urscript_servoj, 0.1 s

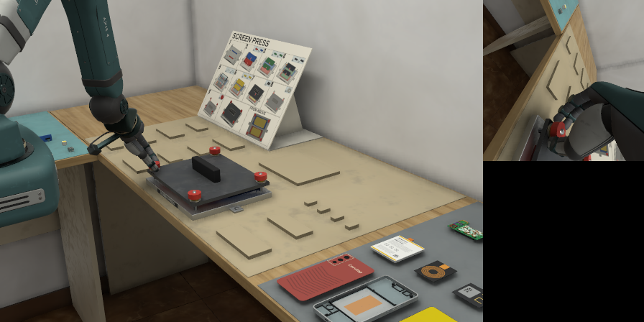R joints -40 45 125 -37 -43, 458 322 54, 48 -13 -87, 29 96 2, 21, tips 15 29 124, 24 64 125, 7 65 125. Torso joints 689. Base. Camera -45 -924 568, 48 80 -36, 85 -53 -3
servoj([-0.7034, 0.7880, 2.1806, -0.6458, -0.7499])
rq_move(200)
set_thumb([0.015, 0.029, 0.124])
set_index([0.024, 0.064, 0.125])
set_middle([0.007, 0.065, 0.125])
set_torso([0.689])
set_base([0.000, 0.000, 0.0000])

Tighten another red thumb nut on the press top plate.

servoj([-0.7048, 0.7879, 2.1750, -0.6345, -0.7381])
rq_move(240)
set_thumb([0.017, 0.052, 0.116])
set_index([0.022, 0.055, 0.122])
set_middle([0.006, 0.055, 0.121])
set_base([0.000, 0.000, 0.0001])
